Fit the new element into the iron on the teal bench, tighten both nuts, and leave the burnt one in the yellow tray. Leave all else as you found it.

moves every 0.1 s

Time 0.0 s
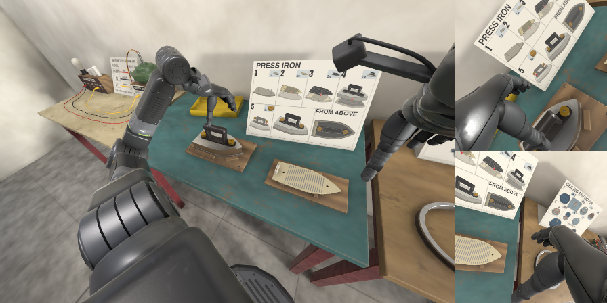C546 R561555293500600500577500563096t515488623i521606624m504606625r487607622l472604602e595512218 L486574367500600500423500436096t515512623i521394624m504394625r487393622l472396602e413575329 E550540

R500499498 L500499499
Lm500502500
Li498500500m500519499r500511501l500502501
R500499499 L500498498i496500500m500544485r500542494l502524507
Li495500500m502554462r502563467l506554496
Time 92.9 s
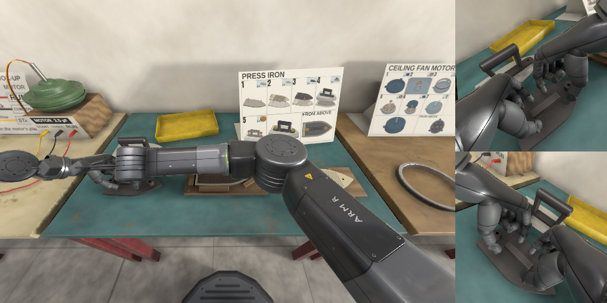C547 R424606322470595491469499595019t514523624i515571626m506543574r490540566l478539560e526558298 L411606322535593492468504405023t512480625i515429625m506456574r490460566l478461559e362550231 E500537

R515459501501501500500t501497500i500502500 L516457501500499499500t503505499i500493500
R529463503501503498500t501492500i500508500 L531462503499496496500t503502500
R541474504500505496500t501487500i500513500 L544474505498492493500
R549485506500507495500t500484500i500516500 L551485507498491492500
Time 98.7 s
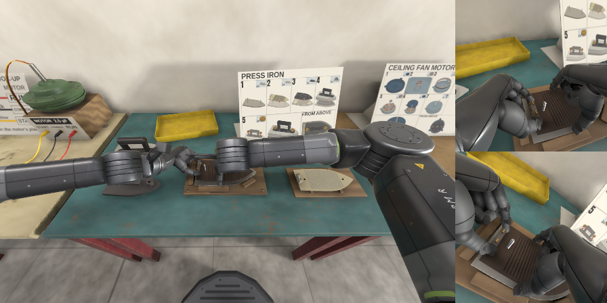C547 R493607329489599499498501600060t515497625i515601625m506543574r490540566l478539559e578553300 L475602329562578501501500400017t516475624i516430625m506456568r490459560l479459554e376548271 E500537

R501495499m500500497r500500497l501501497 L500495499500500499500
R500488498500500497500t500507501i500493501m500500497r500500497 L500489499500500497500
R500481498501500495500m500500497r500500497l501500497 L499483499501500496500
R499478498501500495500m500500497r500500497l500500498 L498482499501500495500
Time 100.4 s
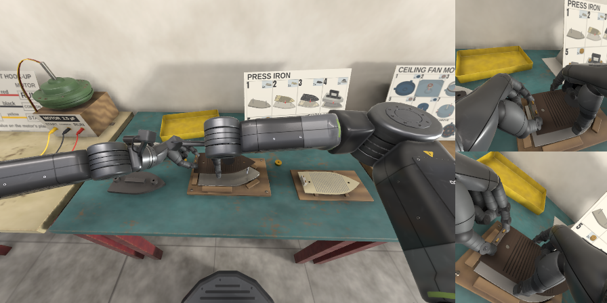C547 R493595330500600500498500600059t516498625i515599626m507544563r489543556l478541551e573544302 L474592329570571502501501400017t516475624i516430625m506456568r490459560l479459554e373546266 E500537

B509498557
B511499566
B512499570
B511498571
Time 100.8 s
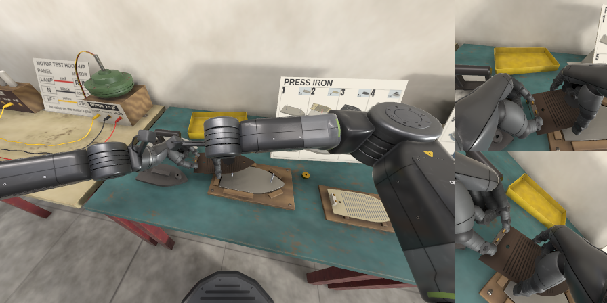C547 R493595329500600500498500600059t516498625i515599626m507544563r489543556l478541551e573544301 L474592329570571502501501400017t516475624i516430625m506456568r490459560l479459554e373546266 E500537

B510498566
B509498558
B508499545
B505499531
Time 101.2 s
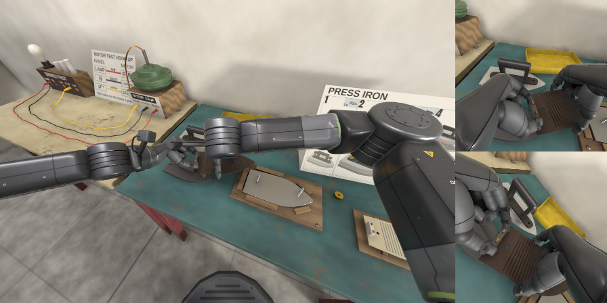C547 R493595329500600500498500600059t516498625i515599626m507544563r489543556l478541551e573544301 L474592329570571502501501400017t516475624i516430625m506456568r490459560l479459554e373546266 E500537

B503500516
hold
Rt498507501i501493502m500501500
hold
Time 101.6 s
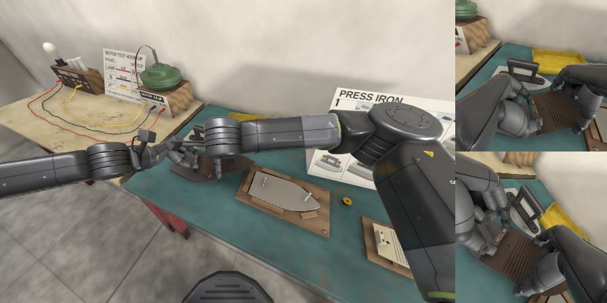C547 R493595329500600500498500600059t516498625i515599626m507545563r489543556l478541551e574544301 L474592329570571502501501400017t516475624i516430625m506456568r490459560l479459554e373546266 E500537

hold
hold
Lt501497500i500503500
Lt500499500i500501500
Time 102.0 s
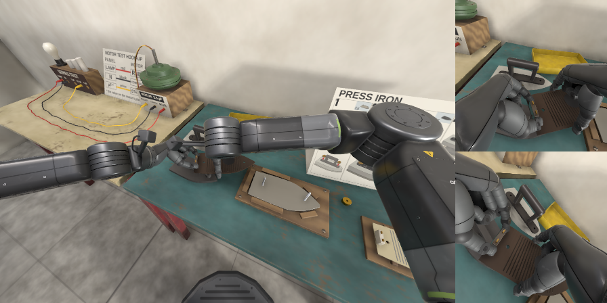C547 R493595329500600500499500600060t515498625i516599626m507545563r489543556l478541551e574544301 L474592329570571502501501400018t516476624i515430626m506456568r490459560l479459554e373546266 E500537

Lt500501500i500499500
Li500498500
Lt500502500i500498500
Lt500502500i500497500
Lt500507500i500493500m500500502r500500502l500501501
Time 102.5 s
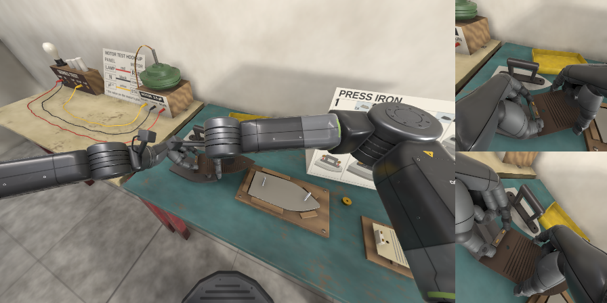C547 R493595329500600500498500600060t514497625i516599626m507545563r489543556l478541551e574544301 L474592329570571502501501400023t516479625i515426626m506456568r490459560l479459554e373546266 E500537

Lt499512500i500491500m500500504r500501503l500502503
Rt501507501 Lt500509500m500500505r500502503l500501504
Lt500504500r500501503
Lm500500502
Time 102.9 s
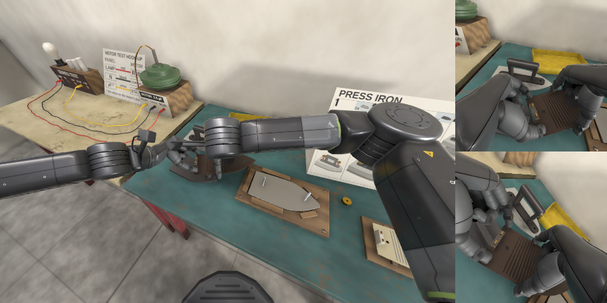C547 R493595329500600500498500600060t515497625i516598626m507545563r489543556l478541551e574544301 L474592329570571502501501400036t515489625i515419626m506456573r490460564l478461558e373546266 E500537

Lm500500501r500500502l500500501
L499497499m500500501
L493490498l501500501
R501496500 L486483498
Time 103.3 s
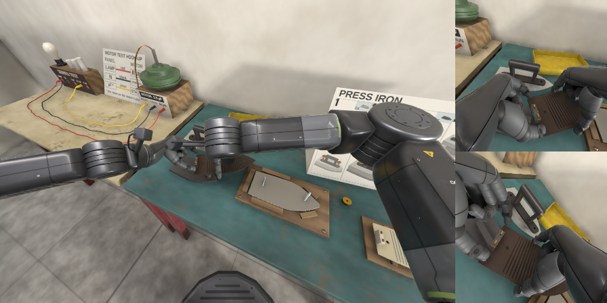C547 R493595329500600500498500600060t515497625i516598626m507545563r489543556l478541551e574544301 L472590329570571502501501400036t516489625i515418626m506456574r490460566l479461559e372545265 E500537

R503490503 L484481498
R507484509500501500500t502508501i499494501 L487484498
R515483520500503499500 L493491499
R521484531501504499500
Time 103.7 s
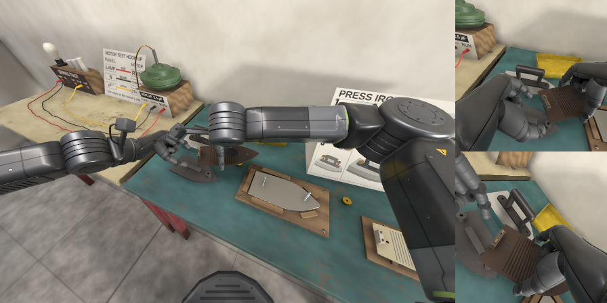C547 R497589335501600500501500600059t516498625i515599626m507545563r489543556l478541551e576541301 L467585329570571502501501400036t516489625i515418626m506456574r490460566l479461559e369543259 E500537

R526485540501504499500
R528487542500504499500
R528491542500504499500
R527496541501504500500t499507501i500493502
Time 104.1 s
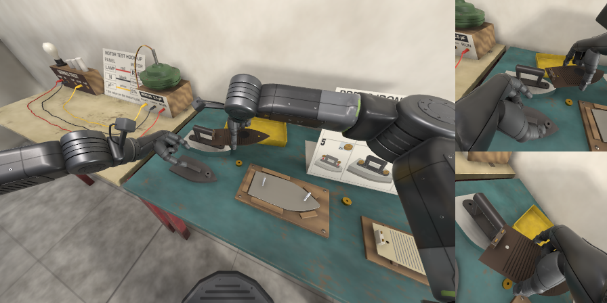C547 R508585353502600500506500600059t516498625i515599626m507545563r489543556l478541551e580539299 L467585329570571502501501400036t516489625i515418626m506456574r490460566l479461559e369543259 E500537

R527501541501505500500
R528505541501505500500
R527506540501504500500
R527506540501504500500
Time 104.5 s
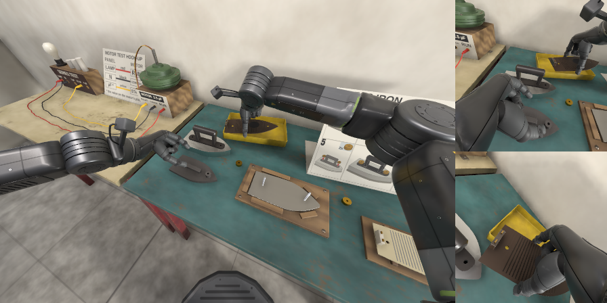C547 R520587370502600500513500599060t516498625i515599626m507545563r489543556l478541551e581541299 L467585329570571502501501400036t516489625i515418626m506456574r490460566l479461559e369543259 E500537

R527506540501505500500
R526507540501505500500
R526509539501504500500
R523513535501504500500
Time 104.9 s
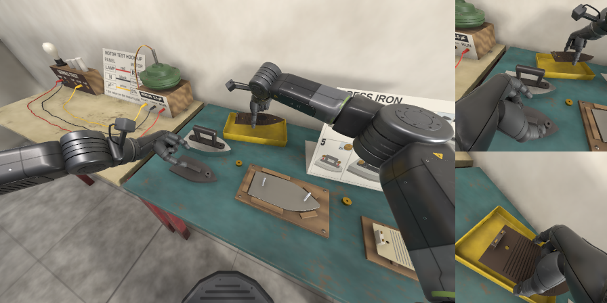C547 R531591386502600500519500598060t515498625i515599626m507545563r489543556l478541551e577544300 L467585329570571502501501400036t516489625i515418626m506456574r490460566l479461559e369543259 E500537

R517520525
R510526515
R505530506
R501531501
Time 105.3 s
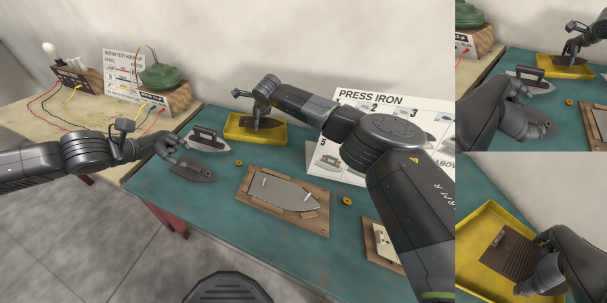C547 R535602392502600500521500598060t515498625i515599626m507545563r489543556l478541551e573549301 L467585329570571502501501400036t516489625i515418626m506456574r490460566l479461559e369543259 E500537

R501528499
R501523499
R501517499
R500511499t499505501i500495501
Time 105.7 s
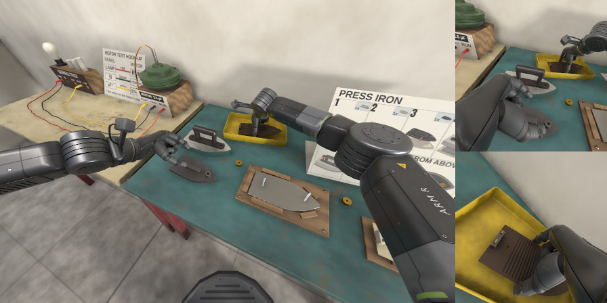C547 R535611392502600500521499598060t515497625i515599626m507545563r489543556l478541551e572555301 L467585329570571502501501400036t516489625i515418626m506456574r490460566l479461559e369543259 E500537

R500504499t500501500i500499500
Rt500499500i500501500
Rt501499500i500502500
Rt501498500i500502500
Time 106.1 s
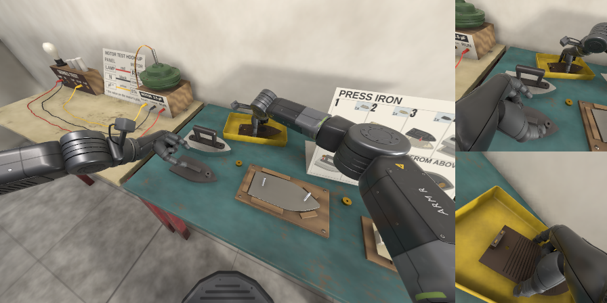C547 R534612392502600500521499598062t515496625i515601625m507545563r489543556l478541551e572555301 L467585329570571502501501400036t516489625i515418626m506456574r490460566l479461559e369543259 E500537

Rt500498500
Rt500497500i500501500
Ri500499500
Rt501497499
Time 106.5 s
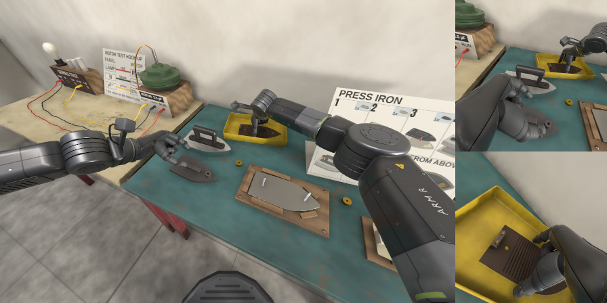C547 R534612392502600500521499598062t515495625i515599626m507545563r489543556l478541551e572555301 L467585329570571502501501400036t516489625i515418626m506456574r490460566l479461559e369543259 E500537

hold
Ri500503499
Ri500504499
Rt501499500i500505499
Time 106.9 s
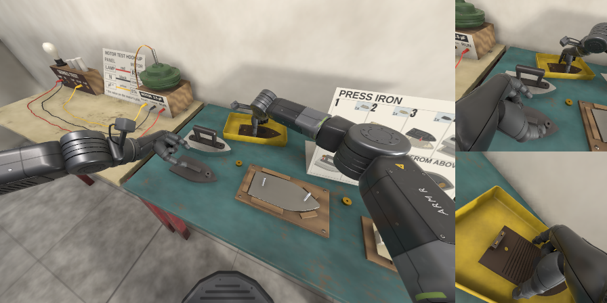C547 R534612392502600500521499598064t515493624i515599626m507545563r489543556l478541551e572555301 L467585329570571502501501400036t516489625i515418626m506456574r490460566l479461559e369543259 E500537

hold
Ri500503499
hold
Rt501500499
Rt501501500
hold
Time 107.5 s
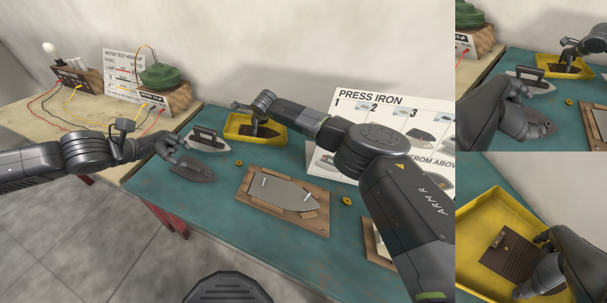C547 R534612392502600500521499598064t516494624i515601625m507545563r489543556l478541551e572555301 L467585329570571502501501400036t516489625i515418626m506456574r490460566l479461559e369543259 E500537

Rt500502500
Rt500503500
Rt501503500
Rt501504501
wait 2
Ri500501500
Ri501500500
Ri500499500
hold
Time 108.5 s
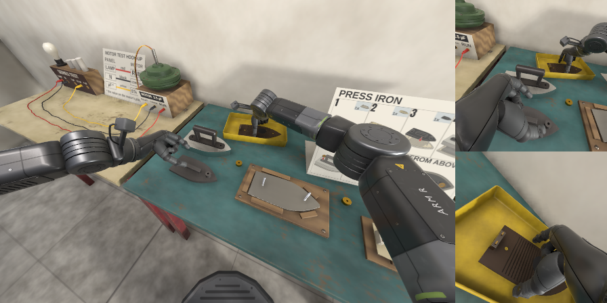C547 R534612392502600500521500598062t516496624i515600625m507545563r489543556l478541551e572555301 L467585329570571502501501400036t516489625i515418626m506456574r490460566l479461559e369543259 E500537

Rt500503500
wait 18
Rt499502501
hold
hold
hold
hold
hold
hold
hold
hold
hold
hold
hold
R501489499
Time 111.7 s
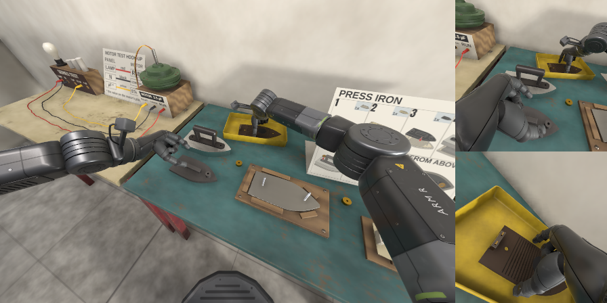C547 R534612392502600500521500598061t516497625i515600625m507545563r489543556l478541551e572555301 L467585329570571502501501400036t516489625i515418626m506456574r490460566l479461559e369543259 E500537

R501476499
R501459499t500497500i500501500m500499502r500499502l500500501
R501450497t500493499i500502500m500498506r500500504
R499448488t500493499i500502500m500498507r500499503l501498505
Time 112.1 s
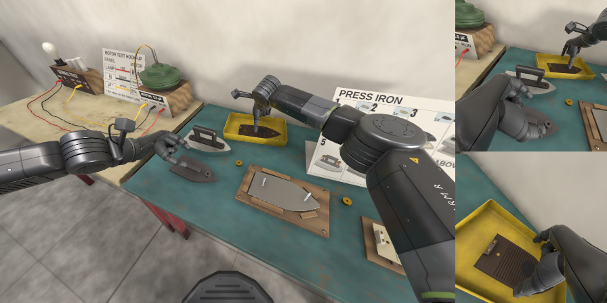C547 R535598392502600501521499598064t515494625i515602625m507544566r490542558l478541552e574548301 L467585329570571502501501400036t516489625i515418626m506456574r490460566l479461559e369543259 E500537

R497453477i500502500m500499507r500498506l501499503 L503499499t500498500i500503500
R495466462m500500505r500499505l501498504 L512499498
R494480451t500499500r500499505l501498503 L524499498500500501500t500493499i500507499m500500498r500499498l500500498
R494492445m500501502r500500502l501499503 L538500497500500502500t499500500i500501500m499500500r500500501l500501500e518497533
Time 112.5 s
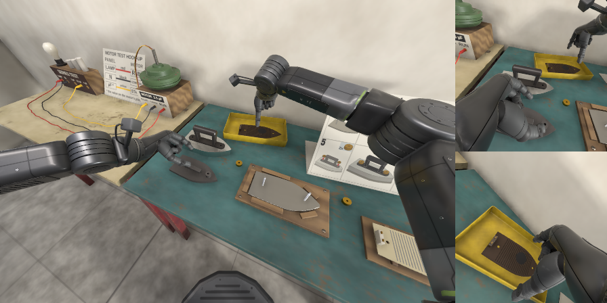C547 R532584378502600501521498598068t515490624i515602625m506543573r490540564l479539557e584540298 L472585329570572502501501400031t516486624i515422625m506456574r490460565l479461559e371543263 E500537

R495496444t500499500r500500502 L549501496500500502500t500496500i500504500m500501500r500499500l500501500e527496543
R502498443t500498499i500504499 L555501496500501502500t500501500i500498500m500500501r500500501l500500501
R511498445l500501501 L556501496500500502500
R524499449499498502500t500499500 L557499496500500502500e545499546
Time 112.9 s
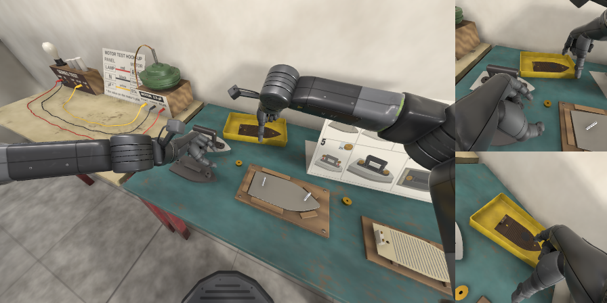C547 R532583356502600501521498598072t515488623i515605624m506544574r490540566l479539559e595538292 L492585327568574501501501400030t515484624i515423625m506457574r490460566l479461559e384542281 E500537

R535501455499496503500l500500501 L557500495500500502500e550498543
R544503464499495504500 L556500496500500502500e552498538
R549504470499494504500 L556501496500500502500e553499533
R551504474499494503500 L556500496500501502500e557500529
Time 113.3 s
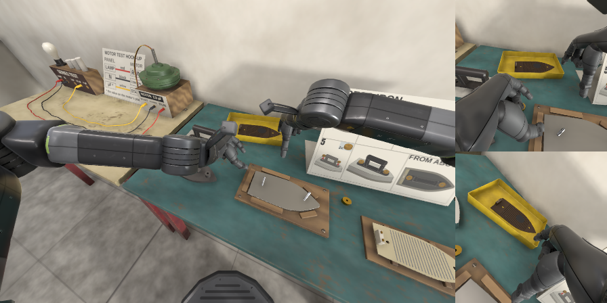C547 R548584340498600501514499599072t515488623i515606624m506544574r490540566l479539560e615541276 L515586325566576500500500400031t515485624i515422625m506456574r490460566l479461559e405541296 E500537

R552504475499494503500 L556500496500501502500e558499524
R551505475499495503500 L555501496500500502500e560498519
R551502476500495503500 L554499496501500502500e559498514
R549503476500495503500 L552500495500500502500e555502510
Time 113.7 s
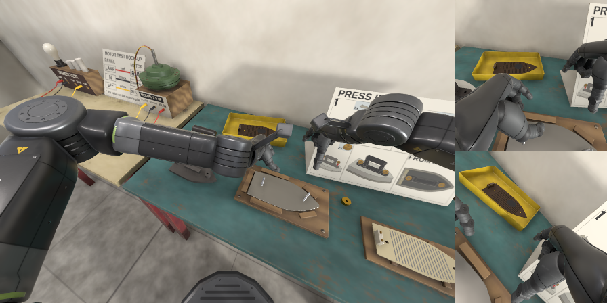C547 R568586330493600501507500600072t515488623i515606623m506544574r490540566l479539560e629545253 L538587324563578500500500400031t515485624i515422625m506456574r490460566l479461559e429540304 E500537

R545503478500495503500 L548501496e553501505
R535501483500496502500 L538500497500500501500
R524501488 L526499498
R511500493499499501500 L512499499
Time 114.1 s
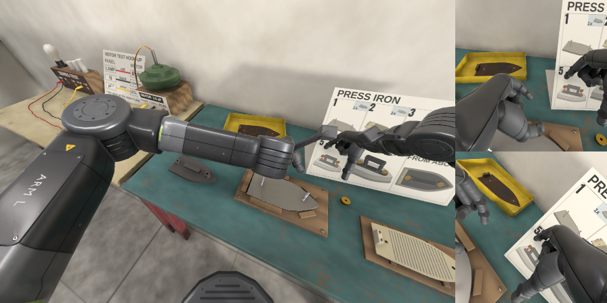C546 R583587323490599501501499600072t515488623i515606623m506544574r490540566l479539560e634548235 L554588323561579499499500400031t515485624i515422625m506456574r490460566l479461559e446541306 E500537

R503499498
R500498500500500500500
L499499499
hold
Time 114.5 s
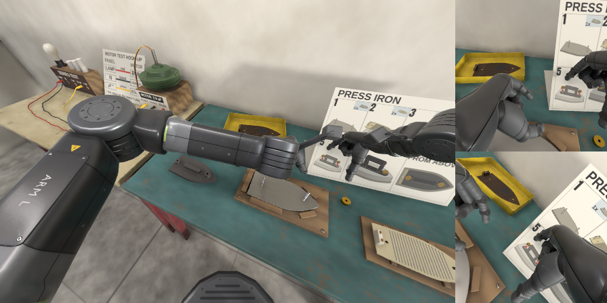C547 R585587322489599500501500600072t515488623i515606623m506544574r490540566l479539560e635548233 L555588323562579500500500400031t515485624i515422625m506456574r490460566l479461559e447541305 E500537

R499499498
hold
L498499499
hold
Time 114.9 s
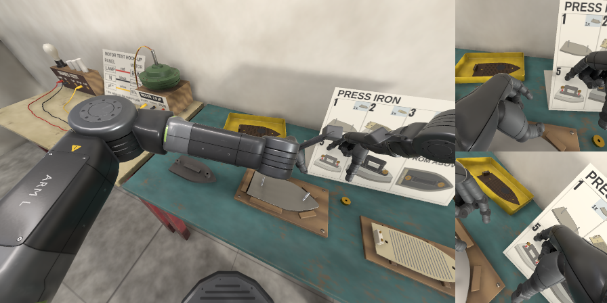C546 R585587322489599500501500600072t515488623i515606623m506544574r490540566l479539560e634548233 L555588323562579500499500400031t515485624i515422625m506456574r490460566l479461559e447541305 E500537

hold
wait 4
B500500498
B498500489
B496501475
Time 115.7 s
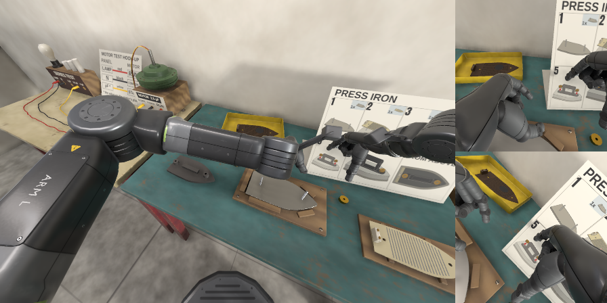C547 R585588322490599500501500600072t515488623i515606623m506544574r490540566l479539560e634548234 L555588322562579499499500400031t515485624i515422625m506456574r490460566l479461559e446541305 E500537

B494502459
B492502446
R499498499 B490502436
B489503431
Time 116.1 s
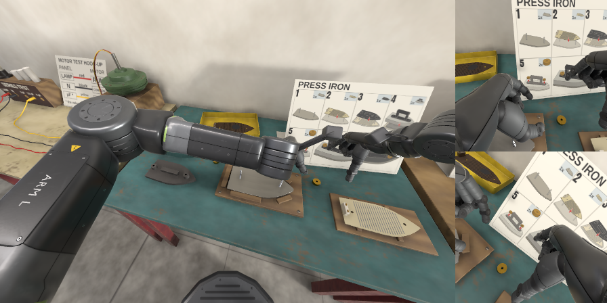C547 R585587322489599500501500600072t515488623i515606623m506544574r490540566l479539560e634548237 L555588322562579500499500400031t515485624i515422625m506456574r490460566l479461559e444541305 E500537

B489503429
B490503432
L498499500 B491502439
B492502449
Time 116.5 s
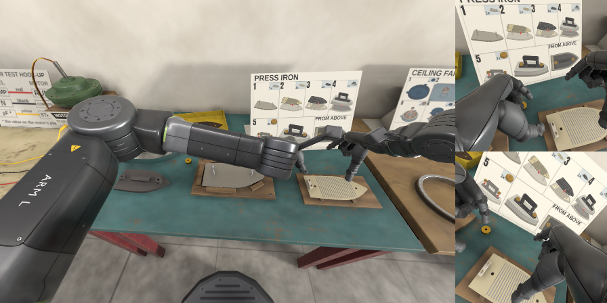C546 R584587323489599500501500600072t515488623i515606623m506544574r490540566l479539560e634548237 L555588323562579500499500400031t515485624i515422625m506456574r490460566l479461559e445541305 E500537

B494501462
B497501478
hold
hold
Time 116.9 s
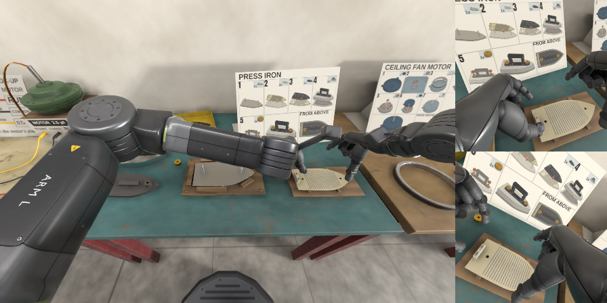C546 R584587323489599500501500600072t515488623i515606623m506544574r490540566l479539560e634548234 L555588323561579500500500400031t515485624i515422625m506456574r490460566l479461559e447541306 E500537

hold
hold
hold
hold
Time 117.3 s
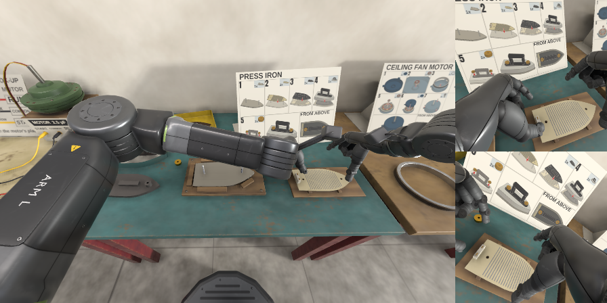C546 R585587322489599500501500600072t515488623i515606623m506544574r490540566l479539560e634548233 L555588323562579500499500400031t515485624i515422625m506456574r490460566l479461559e447541306 E500537

hold
hold
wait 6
R499505499 L499508499
R499512498 L499517498
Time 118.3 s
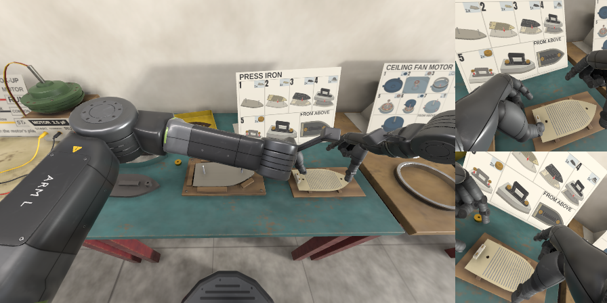C546 R585589322490599500501500600072t515488623i515606623m506544574r490540566l479539560e635548233 L555590323561579500499500400031t515485624i515422625m506456574r490460566l479461559e447542306 E500537

R499519497 L500526498
R499521497 L500527498e505517500
R500518497 L500525497e504514500
R500513498 L499519497
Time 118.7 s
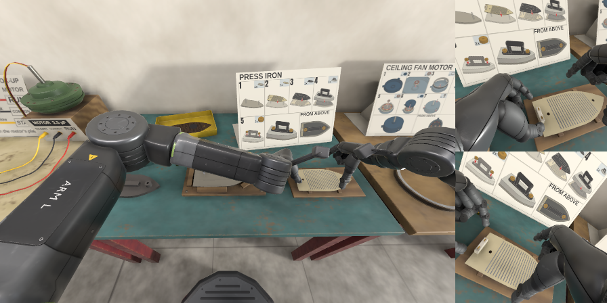C546 R585597322489599500501500600072t515488623i515606623m506544574r490540566l479539560e635549232 L555601322562579499499500400031t515485624i515422625m506456574r490460566l479461559e448549306 E500537

R499507498 L499510498
R499502499
R499499499
L499499499
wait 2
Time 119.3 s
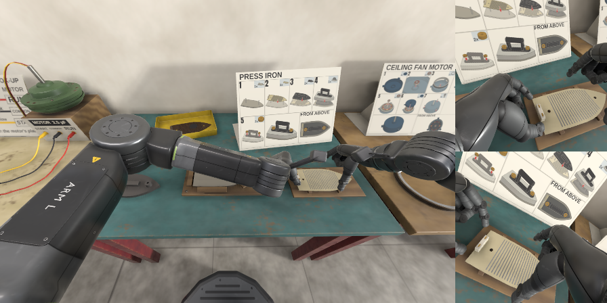C546 R585599322489599500501500600072t515488623i515606623m506544574r490540566l479539560e635549232 L555603322562579500499500400031t515485624i515422625m506456574r490460566l479461559e448551306 E500537

hold
R498498500
hold
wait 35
L504505499
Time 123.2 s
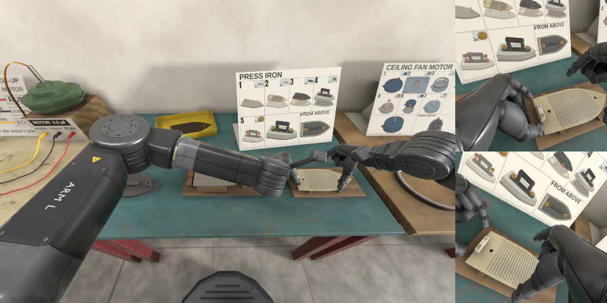C546 R584599322489599500501500600072t515488623i515606623m506544574r490540566l479539560e635549232 L555603322562579500499500400031t515485624i515422625m506456574r490460566l479461559e448551306 E500537

L509511499e510516499
R499499499 L511514499501501500500e510526498
L509512500e508527497
L505507500e505517497
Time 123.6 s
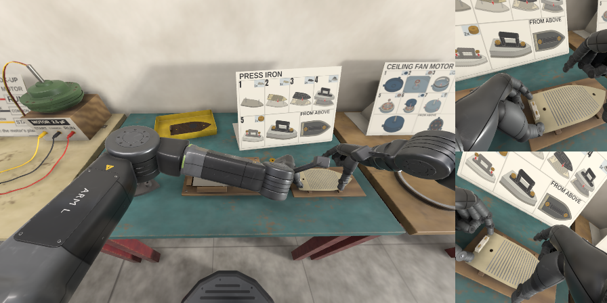C547 R584598321489599500501500600072t515488623i515606623m506544574r490540566l479539560e635549232 L559608322561579499498500400031t515485624i515422625m506456574r490460566l479461559e451559305 E500537

hold
hold
R499499499 Lt500497500i500502500
Lt500491500i500508500
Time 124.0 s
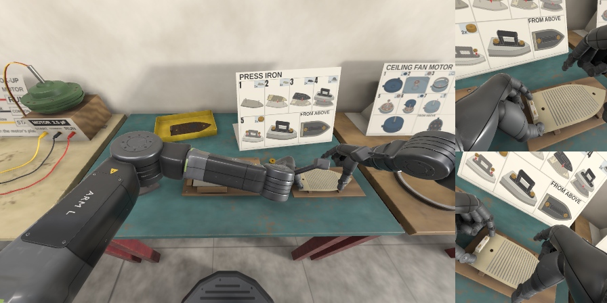C546 R584599322489599500501500600072t515488623i515606623m506544574r490540566l479539560e635549232 L560609322561579500499501400031t516485624i515422625m506456574r490460566l479461559e452561305 E500537

Lt500494500i500506500
Lt499495500i500504500m500500499
Lt500491498i501509498m500500497r500500497l501500498
Lt500491498m500500497
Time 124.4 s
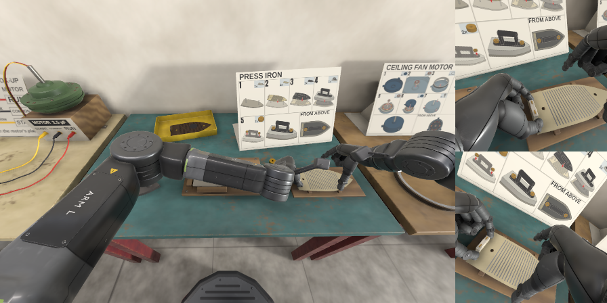C546 R584599322489599500501500600072t515488623i515606623m506544574r490540566l479539560e635549232 L560609322561579500499501400019t516477624i516429625m506456573r490460565l479461559e452561305 E500537

L500498499t499495499i500505499m500500497r500500497l501500497
L500494499t500496500m500500497r500500497
L499489499i500505500m500500497l500500498e500503500
L499488499t500494499m500500497r500500497l500500498e499506499
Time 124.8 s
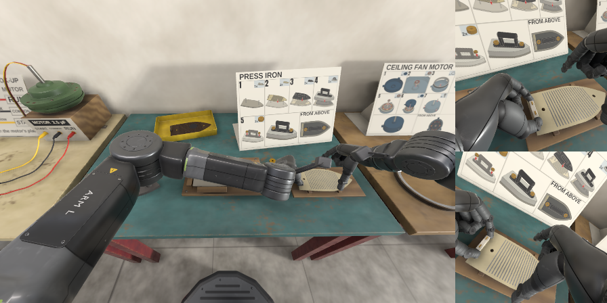C547 R584598322489599500501500600072t515488623i515606623m506544574r490540566l479539560e635549232 L560607322561579500499501400018t515476624i515430625m506456569r490460561l479461556e452561305 E500537

L499489499t501493499i501507499m500500497l500499498e500506499
L499492499t501492499i501508499m500500497r500499497l501499498
Li501509498m500500497l500499498
Lt500491498m500499498r500499498l500499498
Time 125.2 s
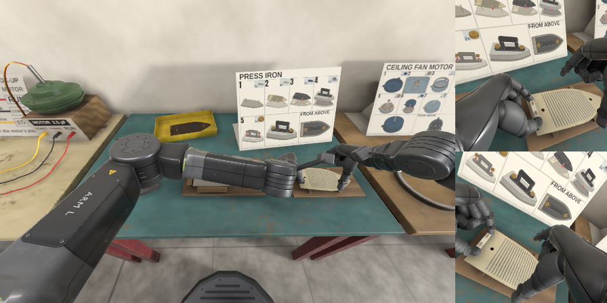C546 R584599322489599500501500600072t515488623i515606623m506544574r490540566l479539560e635549232 L560604322561579500499501400017t516475624i515431625m506456564r490459558l479460553e451562304 E500537

Lm500499498
Li501509498r500499499l500499499
Lt501490498l500499499
Li501510498r499499499
Lr499499499
hold
Lt501489498i502511498r500499499
hold
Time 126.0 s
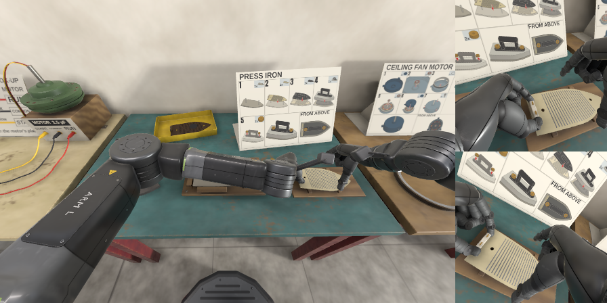C546 R584598322489599500501500600072t515488623i515606623m506544574r490540566l479539560e635549232 L560604322561579500499501400017t515475624i515431625m506455563r490457556l478458551e451562304 E500537

hold
Lt501488497i501512497
hold
hold
Li502513497
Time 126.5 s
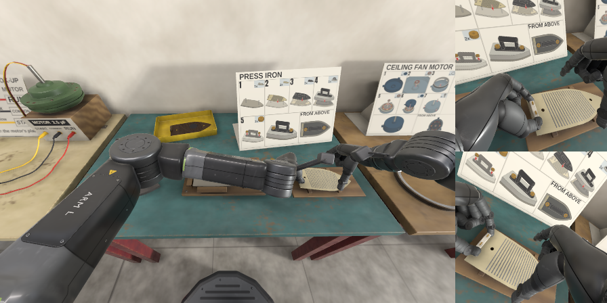C546 R584598322489599500501500600072t515488623i515606623m506544574r490540566l479539560e635549232 L560604322561579500499501400017t515475624i515431625m506455563r490457556l478458551e451562304 E500537

Lt501487497
R499500499 Lt501488497
R499506499 Lt501489497i501511497
R499513498500501501500 Lt501490498
